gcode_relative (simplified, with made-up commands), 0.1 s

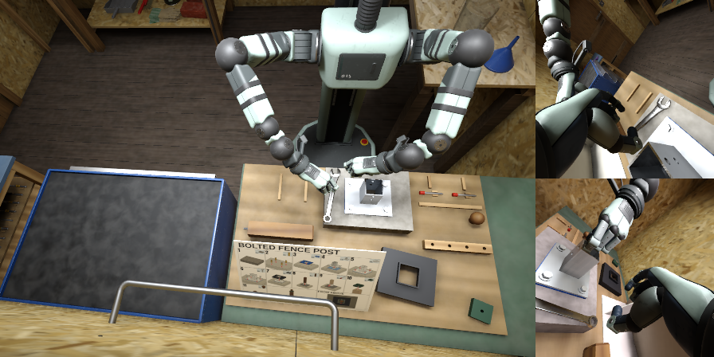R 536 -96 217, 17 29 -94, 46 82 34, 20, tips 14 17 90, 14 62 92, 5 36 62, -8 34 56. L 470 7 204, 0 -6 -100, 10 99 -6, 19, tips 14 -17 91, 14 -62 92, 5 -36 62, -8 -34 55. Base. Camera 889 -161 1136, -38 -12 -92, -10 99 -9

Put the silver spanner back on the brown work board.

T1 G91 G1 X0.0 Y0.0 Z0.0 A0.0 B0.0 C0.0 S19.7
T2 G91 G1 X1.1 Y-14.1 Z-15.6 A0.8 B0.1 C-0.5 S19.0
